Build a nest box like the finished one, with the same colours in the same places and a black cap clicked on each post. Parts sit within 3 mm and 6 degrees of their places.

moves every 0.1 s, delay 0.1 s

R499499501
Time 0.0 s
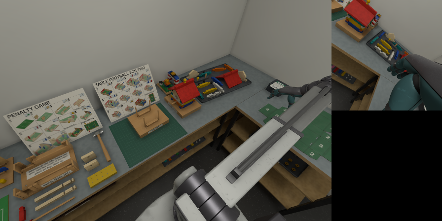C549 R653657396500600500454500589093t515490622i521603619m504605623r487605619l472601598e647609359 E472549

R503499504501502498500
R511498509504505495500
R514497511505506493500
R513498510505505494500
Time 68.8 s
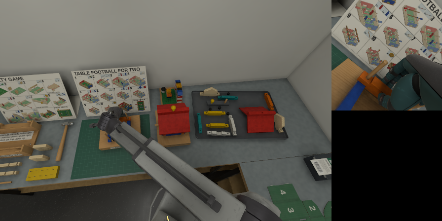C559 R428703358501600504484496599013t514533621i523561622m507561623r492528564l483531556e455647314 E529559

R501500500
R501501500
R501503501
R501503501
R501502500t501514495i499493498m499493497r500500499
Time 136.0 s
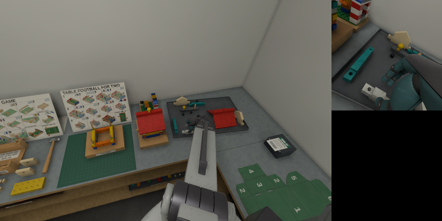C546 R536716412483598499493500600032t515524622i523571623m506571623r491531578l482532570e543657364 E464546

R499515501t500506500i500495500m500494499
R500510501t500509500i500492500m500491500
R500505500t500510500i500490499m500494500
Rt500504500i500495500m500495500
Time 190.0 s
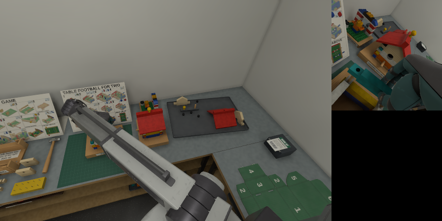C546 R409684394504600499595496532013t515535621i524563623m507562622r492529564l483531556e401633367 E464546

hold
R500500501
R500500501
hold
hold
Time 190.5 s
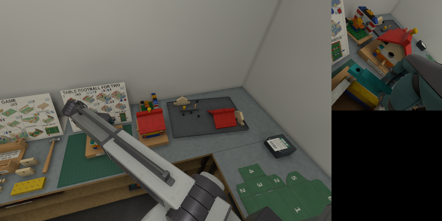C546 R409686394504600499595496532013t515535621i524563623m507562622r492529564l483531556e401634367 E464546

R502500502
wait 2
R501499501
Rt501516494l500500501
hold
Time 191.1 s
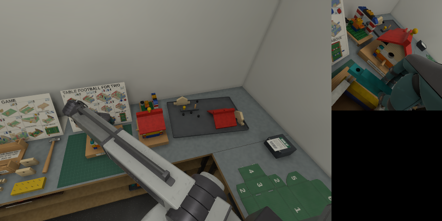C546 R409686394504600499595497532013t515535621i524563623m507562622r492529564l483531556e402634367 E464546

R501501501500501501500
R502502500501502501500
R503503500
R502504501
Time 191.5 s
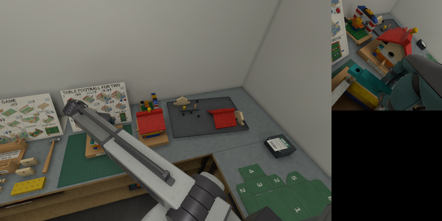C546 R410686394503600499595497530013t515534621i524562623m507562622r492529564l482531557e402634367 E464546

R501506501
R500509501
R500508501
hold
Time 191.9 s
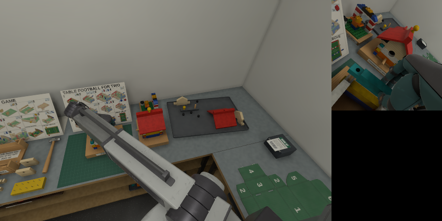C546 R410689394503600500595497530013t515534621i524562623m507562622r492529564l482531557e402637367 E464546

hold
hold
R501508501501500500500
R501516501
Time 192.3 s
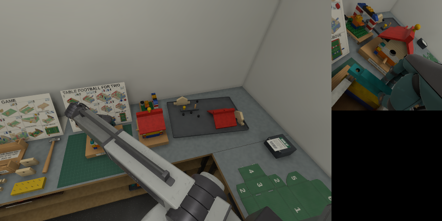C546 R410690394503600500595497530013t515534621i524562623m507562622r492529564l482531557e402638367 E464546

R501515501
R501510501
R501505501
hold
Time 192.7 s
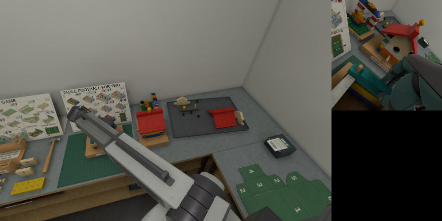C546 R410696394503600501595497530013t515534621i524562623m507562622r492529564l482531557e402643367 E464546

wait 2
R501501501
R501503501
R501504501
R501503501499500500500t500513496i499494499m499492497r500500499
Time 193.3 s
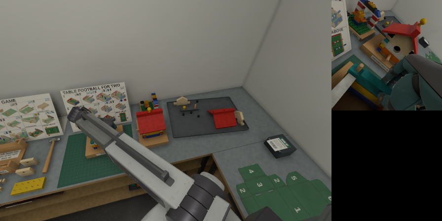C546 R410697394503600500595497530013t515534621i524562623m507562622r492529564l482531557e402644367 E464546

Rt500504499i500498500m500497499
Rt500499500i500501500m500501500r499500500l499500500
Rr499500500l499500500
Ri500501500m500501500r500500499l501500500
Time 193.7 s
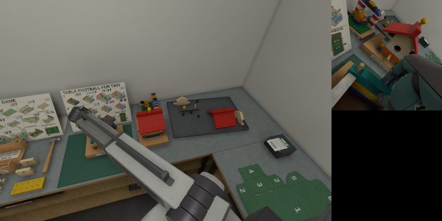C546 R410698394503600500595497530016t515532622i524563623m506563622r492529564l482531556e402644367 E464546

Rt500500499i500501500m500501500r501500500l501500500
Rt500498500i500503500m500503500
Rt500497500
Ri500501500
Rt500497500m500501500r499500503l501499504
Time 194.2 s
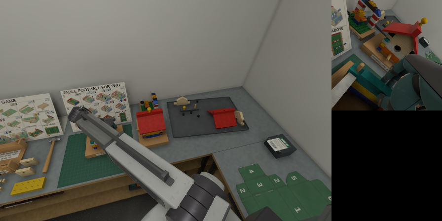C546 R410698394503600500595497530020t515530621i524566623m506566622r492529564l482531556e402644367 E464546

Ri500501500m500501500r499501507l501499507
Rr499501505l500500507
Ri500502500m500501500r500500503l500501505
Rr500501503l500502508
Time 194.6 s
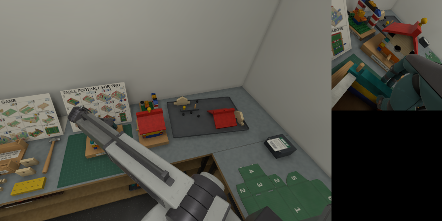C546 R410698394503600500595497530024t515528621i524567623m506567622r492530571l482530563e402644367 E464546

Rr500501503
R501499501t500497500i500502500m500503500r500501503
R501494501t500496500i500503500r500501503
R501487501r500501503l500501502
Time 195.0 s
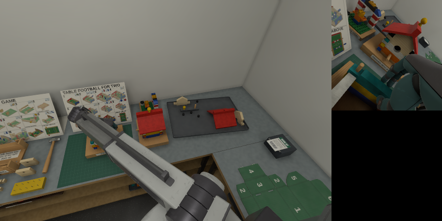C546 R410697394503600500595497530028t515526621i524569623m507569622r492531575l482531569e402644367 E464546

R501475501
R503465500
R513462497
R525462495
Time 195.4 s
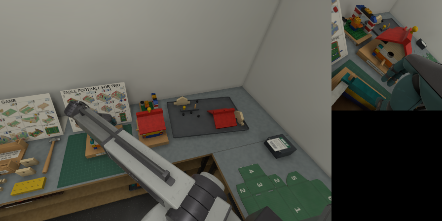C546 R411685394503600500595497530032t515524621i524571623m507570622r492532578l481532570e403635367 E464546

R536464495
R543469497500501500500
R547475499
R549480501
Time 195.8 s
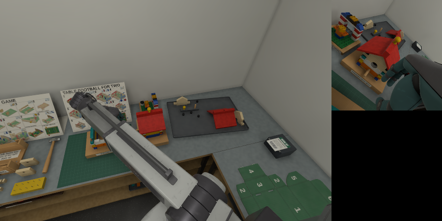C546 R428670392503600500596498529032t515524621i524571623m507570622r492532578l481532570e417622364 E464546

R551484504
R552487506
R552490508
R552493510
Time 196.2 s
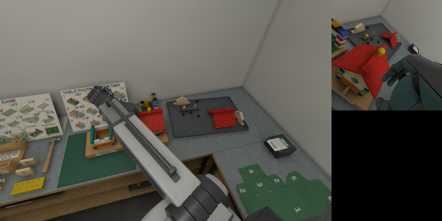C546 R450663394502600500596498529032t515524621i524571623m507570622r492532578l481532570e438615364 E464546

R553496511
R553498512
R552500513
R552502515
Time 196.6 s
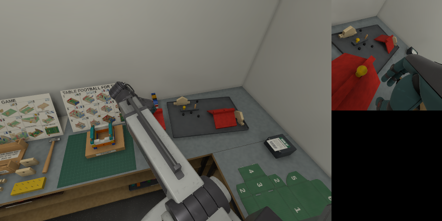C546 R474661398502600499596498529032t515524621i524571623m507570622r492532578l481532570e458613366 E464546

R552503516501501500500
R551504516
R551506516
R551507517
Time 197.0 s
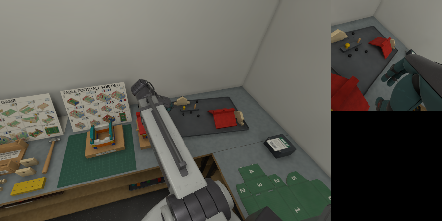C546 R497663405502600500596498529032t515524621i524571623m507570622r492532578l481532570e477614370 E464546

R550508518
R550509519500501499500
R550509519
R549510519
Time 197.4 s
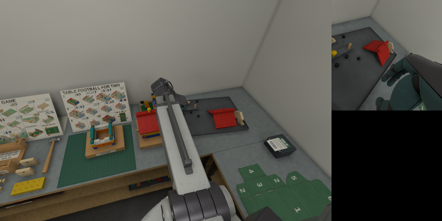C546 R519666412502600499596498528032t515524621i524571623m507570622r492532578l481532570e495617376 E464546

R549511519
R549511519
R549512520
R549513520
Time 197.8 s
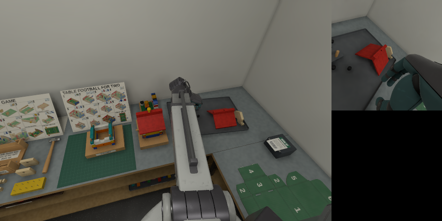C546 R541670420502600499596498528032t515524621i524571623m507570622r492532578l481532570e513620383 E464546

R549513520501500500500
R549513519
R549513519
R548514519
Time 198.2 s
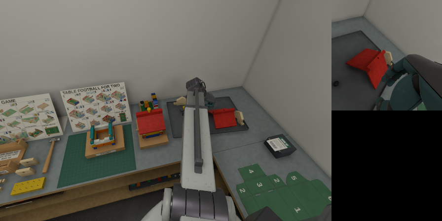C546 R563676428501600500596499528032t515524621i524571623m507570622r492532578l481532570e531624391 E464546

R548514519501501500500
R549514519
R549515519
R549516518
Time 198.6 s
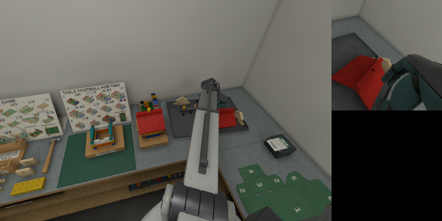C546 R585682435501600500596499527032t515524621i524571623m507570622r492532578l481532570e550629399 E464546

R549516517
R549515516500500500500
R549515515
R549516514
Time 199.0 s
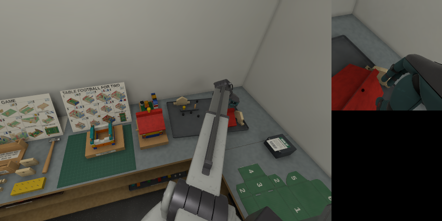C546 R607689442500600499596500527032t515524621i524571623m507570622r492532578l481532570e569635407 E464546

R548518512501501500500
R546518510
R538518507
R528518504
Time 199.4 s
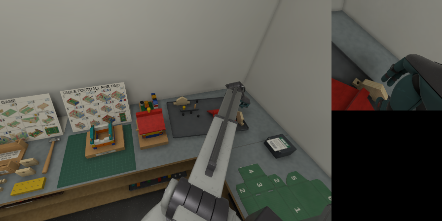C546 R628696446499600500597501526032t515524621i524571623m507570622r492532578l481532570e589641413 E464546

R516515502
R506511502
R501506501
hold
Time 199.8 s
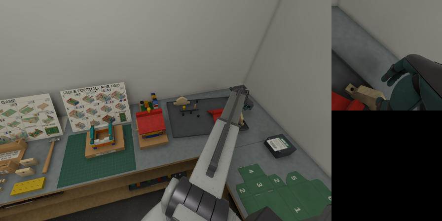C546 R635702447500600500596500526032t515524621i524571623m507570622r492532578l481532570e596647415 E464546

hold
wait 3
R497499500
hold
hold
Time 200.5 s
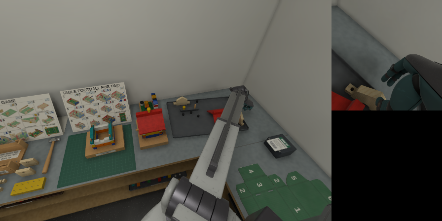C546 R635702447500600500597500526032t515524621i524571623m507570622r492532578l481532570e596648415 E464546

hold
R498502496
R498506493
R498511495
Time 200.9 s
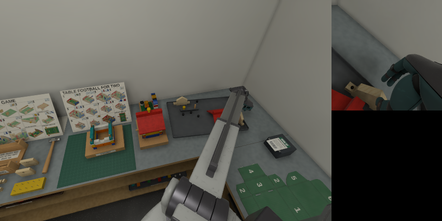C546 R634703446500600500597500526032t515524621i524571623m507570622r492532578l481532570e596648414 E464546

R499515499
R499517501
R499517500t500501500i500499500
R499513500t500505500i500496500m500496500
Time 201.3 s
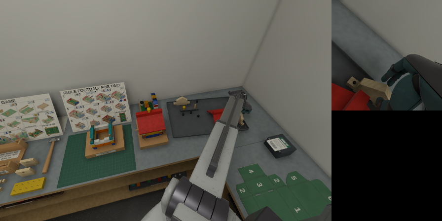C546 R634710445500600500596500526032t515524621i524571623m507570622r492532578l481532570e596654413 E464546

R499508500t500508500i500492500m500493500
R499504500t500510501i500490500m500490501
Rt501502500i500499500m500499500l501500500
Rt501509497i499496499m499496498r500499497l501500498
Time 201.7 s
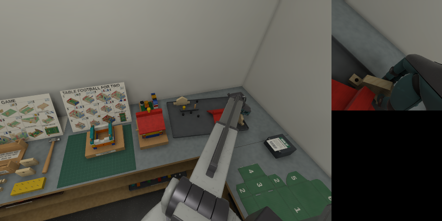C546 R634714445500600500596500526016t515532622i524563623m507563623r492532578l482532570e596657413 E464546

Rt502516493i498492498m499493496r500499496l502499496
Rt502520492i498488497m499489496r500499496
Rt502518493r500499496l502499496
R499498500r500499496l502499496
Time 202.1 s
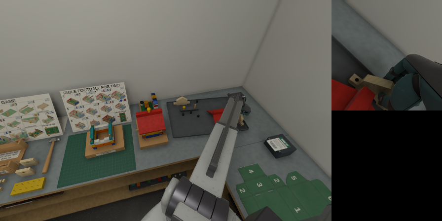C546 R634714445500600500597500526013t515534621i523562623m506562622r492531574l483531566e596657413 E464546

R499496500r500499496
R499494501r500499496l501499496
R499493501r500499496
R499494500
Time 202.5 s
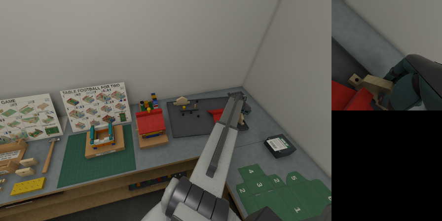C546 R634712445500600500597500526013t515534621i523562623m506562622r492529570l484530562e596656413 E464546

Rr500499496l500500498
hold
Rr500499496l500501499
R499498501
R498493500r499500497l501501499
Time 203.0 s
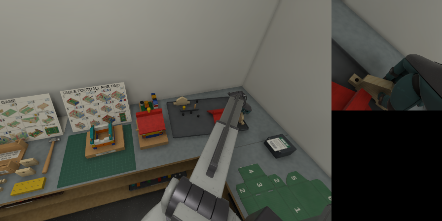C546 R634711445500600500597500526013t515534621i523562623m506562622r492528567l483530559e596655413 E464546

R498486500
R499473499
R497461498
R492454494
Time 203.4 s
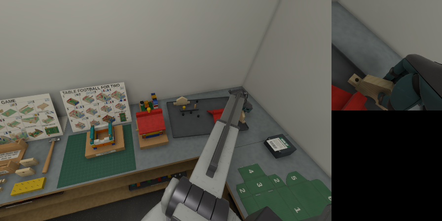C546 R634705445500600500597500526013t515534621i523562623m506562622r492528565l483531557e596650413 E464546

R485452490t501518493r500501498
R475457485499498500500
R464465483499495500500
R457473482499492499500
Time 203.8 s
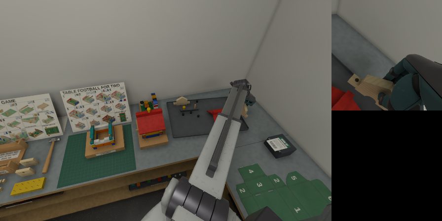C546 R628685440500600500596500527013t515534621i523562623m506562622r492529564l483531557e590632407 E464546

R453479481498491499500
R450483482497490499500
R449486483496490499500
R448487485495490499500
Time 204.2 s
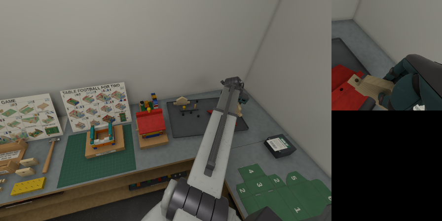C546 R608675432502600498592499540013t514534621i523562623m506562622r492529564l483531557e573624396 E464546

R448488485495490500500
R447490485494490500500
R447491486493491499500
R447491487493491499500
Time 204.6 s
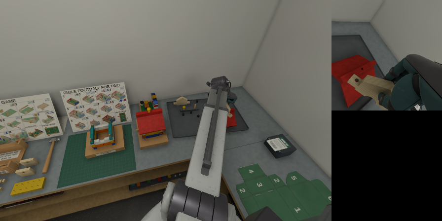C546 R586669424504599491585501553013t514534621i523562623m506562622r492529564l483531557e554619387 E464546

R447492487494491500500
R446493487494491500500
R446493488493491500500
R446493488493491501500
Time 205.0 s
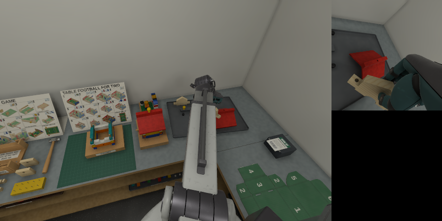C546 R563665417508598483577505564013t514534621i523562623m506562622r492529564l483531557e536615381 E464546

R446494488493491501500
R446494488494491501500
R446495489494492501500
R446495489494492502500
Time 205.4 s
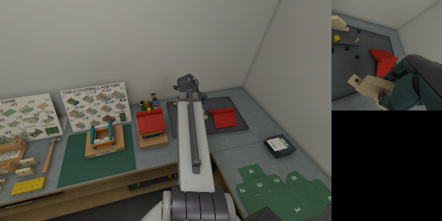C546 R540662411511596475567511573013t514534621i523562623m506562622r492529564l483531557e518612376 E464546

R446495489495492502500
R446496488496491502500
R446496489497491503500
R446497489497492503500
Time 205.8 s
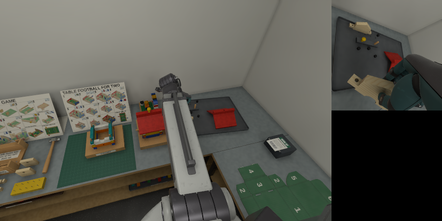C546 R517660405513595470557517580013t514534621i523562623m506562622r492529564l483531557e501609371 E464546

R446497489497492503500
R445497489499491504500
R446498489500491505500
R446499490500492505500
